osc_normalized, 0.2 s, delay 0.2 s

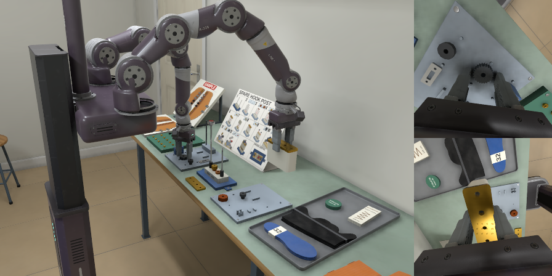R 506 -335 259, 0 1 -100, -100 -1 0, 39. L 407 226 31, 0 0 -100, -50 87 0, 46. Base. Camera -273 -1250 742, 44 82 -36, 88 -47 1

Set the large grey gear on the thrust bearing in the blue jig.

[0.000, 0.000, 0.000, 0.000, 0.000, 0.000, 0.99, 0.003, 0.000, -0.002, 0.001, 0.004, 0.000, 0.81, 0.000, 0.000, 0.000]
